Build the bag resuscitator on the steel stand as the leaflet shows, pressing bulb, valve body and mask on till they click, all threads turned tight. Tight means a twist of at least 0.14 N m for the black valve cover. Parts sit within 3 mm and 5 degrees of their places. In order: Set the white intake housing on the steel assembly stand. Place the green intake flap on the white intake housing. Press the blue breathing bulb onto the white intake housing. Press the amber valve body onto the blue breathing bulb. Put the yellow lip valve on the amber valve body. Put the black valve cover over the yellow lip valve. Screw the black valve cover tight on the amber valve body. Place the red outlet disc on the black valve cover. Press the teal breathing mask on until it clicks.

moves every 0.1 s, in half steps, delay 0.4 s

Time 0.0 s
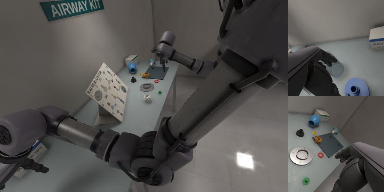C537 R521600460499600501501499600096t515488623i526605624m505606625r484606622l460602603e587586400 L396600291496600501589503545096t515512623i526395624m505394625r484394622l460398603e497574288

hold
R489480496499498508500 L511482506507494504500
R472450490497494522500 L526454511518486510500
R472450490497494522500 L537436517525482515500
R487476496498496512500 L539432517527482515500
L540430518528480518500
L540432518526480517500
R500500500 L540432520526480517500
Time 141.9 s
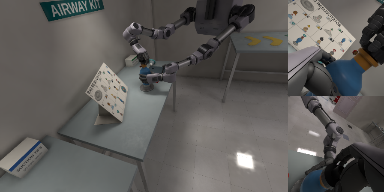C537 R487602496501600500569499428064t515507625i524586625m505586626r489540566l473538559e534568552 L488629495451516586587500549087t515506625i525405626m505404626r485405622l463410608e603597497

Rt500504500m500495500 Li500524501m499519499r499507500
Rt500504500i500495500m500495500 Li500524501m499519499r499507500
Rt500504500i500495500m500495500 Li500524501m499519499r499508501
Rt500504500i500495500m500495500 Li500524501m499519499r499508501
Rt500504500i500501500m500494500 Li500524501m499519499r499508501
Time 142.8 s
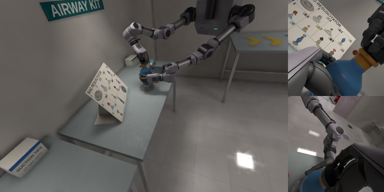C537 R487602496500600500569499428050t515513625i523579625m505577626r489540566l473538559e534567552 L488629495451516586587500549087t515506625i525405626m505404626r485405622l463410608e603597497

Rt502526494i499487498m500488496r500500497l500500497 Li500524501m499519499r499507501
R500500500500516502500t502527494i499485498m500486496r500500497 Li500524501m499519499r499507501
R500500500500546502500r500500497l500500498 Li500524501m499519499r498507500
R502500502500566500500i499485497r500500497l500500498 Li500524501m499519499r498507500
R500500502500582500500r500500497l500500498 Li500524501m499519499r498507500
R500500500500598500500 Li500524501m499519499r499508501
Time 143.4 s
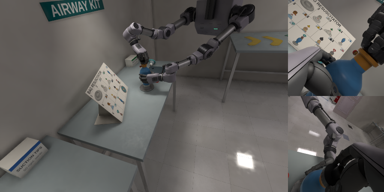C537 R487602496500600500569500428046t515516624i523578625m505576625r489540563l473538557e534567552 L488629495451516586587500549087t515506625i525405626m505404626r485405622l463410608e603597497

R502500500500608500500r500501497l500501498 Li500524501m499519499r499508501
R502500500500610500500 Li500524501m499519499r499508501
R502500500500612500500 Li500524501m499519499r498507501
R502500500500612500500t504527494i499486498r500501499l500501498 Li500524501m499519499r498507501
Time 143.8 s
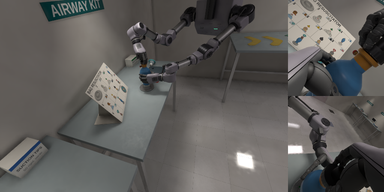C537 R486602496500600500531500405046t514515625i523577625m505575625r489540560l473538555e539585555 L488629495451516586587500549087t515506625i525405626m505404626r485405622l463410608e603597497

R502500498500612500500 Li500524501m499519499r498507501
R500500498502610500500 Li500524501m499519499r498507501
R502500498502612500500r500501499l500501499 Li500524501m499519499r498507500
R502498498504610499500 Li500524501m499519499r498507500
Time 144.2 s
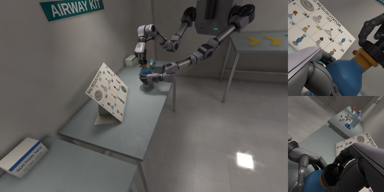C537 R486602496500600500453500412046t514515625i523577625m505575625r488541557l473539553e553598552 L488629495451516586587500549087t515506625i525405626m505404626r485405622l463410608e603597497

R501498496504610499500 Li500524501m499519499r498507500
R499500496502612502500 Li500524501m499519499r498508501
R500498498502608502500 Li500524501m499519499r498508501
R500498498502600500500 Li500525501m499519499r498508501
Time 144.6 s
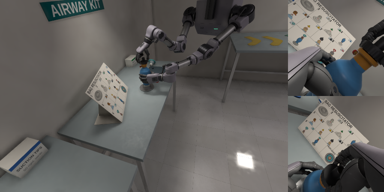C537 R487602497501600499403500476046t515515625i523577625m505575625r488542556l472540551e566597542 L488629494451516586587500549087t515506625i525404626m505404626r485405622l463410608e603597497

R500498498502586498500 Li500525501m499520499r498507501
R500498500502552498500 Li500525501m499520499r498507501
R500498502500520498500 Li500525501m499520499r498507501
R500498502500504498500 Li500525501m499520499r498507500
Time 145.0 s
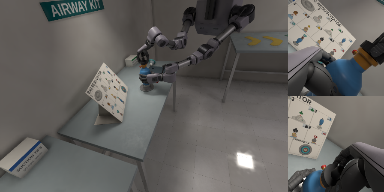C537 R487602496500600499415500553046t514515625i523576626m505575625r488543555l472540550e563585535 L488629494451516586587500549087t515506625i525404626m505403626r485405622l463410608e603597497

R500498502 Li500525501m499520499r498507500
Rt504521496i499490498m500490497 Li500525501m499520499r498507501
Rt501507499i500496499m500496499 Li500525501m499520499r498508501
Rt500499500i500501500m500501500 Li500525501m499520499r498508501
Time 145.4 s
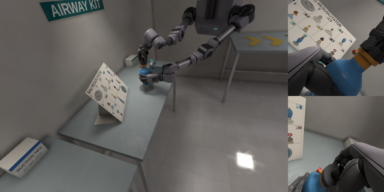C537 R487602496499600500444500583046t514515625i523577626m505575625r488543555l472540550e557571532 L487629494451516586587500549087t516505625i525404626m505403626r485405622l463410608e603597497

Li500525501m499520499r498507501
Ri500501500m500501500 Li500525501m499520499r498507501
Rt501500500i500501500m500501500 Lt502458501i500525501m499520498r498507501
Rt500498500i500503500m500503500 Li500525501m499520498r498507500
Rt501495500i501506500m500507500r500499503l500499502 Li500525501m499519499r498507500
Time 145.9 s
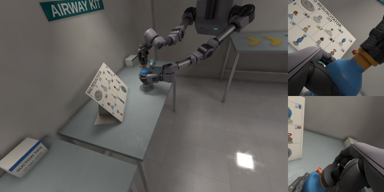C537 R487602496500600500444500583048t514513624i523577625m505576625r488543555l472540550e557571533 L488629494451516586587500549087t516506625i525404626m505403626r485405622l463410608e603597497

Rt501493500i501508500m500511500r500498506l501498505 Lt502458501i500524501m499519499r498507500
Rt501496500i500505500m500507500r500497507l501498506 Li500524501m499519499r498508501
Rr500498506l500498506 Li500524501m499519499r498508501
Rm500499500r500500505l500499504 Li500524501m499519499r498508501
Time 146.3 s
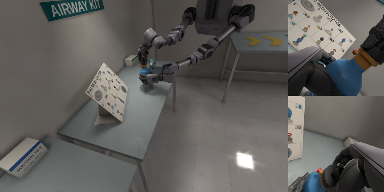C537 R487602496500600500443500582053t514512625i523580626m505579626r488543555l472540550e557570532 L488629494451516586587500549087t515506625i525405627m505404626r485405622l463410608e603597497

Rl500500503 Li500524501m499519499r498507501
R502502500 Li500524501m499519499r498507501
R502504500500494502500r500500501 Li500524501m499519499r498507501
R502504500500462502500 Li500524501m499519499r498507501
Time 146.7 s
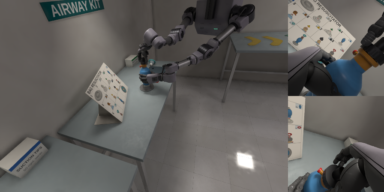C537 R487602496500600500443500582065t515507625i524586626m505587626r489540563l473538557e557570532 L488629495451516586587500549087t514506625i525405627m505404626r485405622l463410608e603597497

R502502502502428500500 Li500524501m499519499r498507500
R503502504502408500500 Li500524501m499519499r498506500
R500500502500398500500 Li500524501m498519499r498507500
R500500502500394500500 Li500524501m498519499r498508501
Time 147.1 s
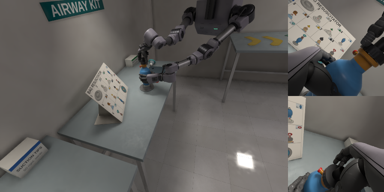C537 R487602496499600500439500579065t515507625i524586626m505586626r489540566l473538559e559575533 L488629494451516586587500549087t514506625i525405627m505404626r485405622l463410608e603597497

R500500502500394502500 Lt503458501i500524501m498519499r498508501
R500500502500392502500 Li500524501m498519499r498508501
R500500500502392500500 Li501524501m498519499r498507501
R498498500502390500500 Li501524501m498519499r498507501
